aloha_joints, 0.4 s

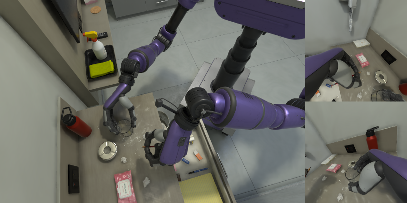R joints 17 20 0 107 26 -56 63, 890 -382 819, 50 65 -57, 79 -61 0, 69, tips 27 33 218, 37 129 219, 7 128 220, -22 123 213, -48 127 191. L joints 72 -1 -61 73 29 -80 113, 937 -195 928, 17 -64 -75, -80 -54 27, 0, tips 30 -68 196, 32 -91 198, 11 -79 110, -18 -75 99, -39 -73 89. Torso joints 394. Camera 1041 -44 1710, -36 -28 -89, -51 86 -6
[1.255, -0.024, -1.065, 1.278, 0.509, -1.390, 1.967, 0.00, 0.030, -0.068, 0.196, 0.032, -0.091, 0.198, 0.011, -0.079, 0.110, -0.018, -0.075, 0.099, -0.039, -0.073, 0.089, 0.304, 0.355, 0.006, 1.870, 0.462, -0.973, 1.108, 0.41, 0.027, 0.033, 0.218, 0.037, 0.129, 0.219, 0.007, 0.128, 0.220, -0.022, 0.123, 0.213, -0.048, 0.127, 0.191, 0.394]

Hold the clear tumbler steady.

[1.355, -0.016, -1.212, 1.214, 0.678, -1.037, 2.076, 0.00, 0.031, -0.073, 0.193, 0.033, -0.085, 0.195, 0.011, -0.079, 0.110, -0.018, -0.075, 0.099, -0.037, -0.072, 0.090, 0.304, 0.356, 0.007, 1.869, 0.465, -0.972, 1.107, 0.33, 0.028, 0.042, 0.217, 0.037, 0.123, 0.218, 0.007, 0.125, 0.218, -0.022, 0.123, 0.213, -0.048, 0.126, 0.191, 0.394]
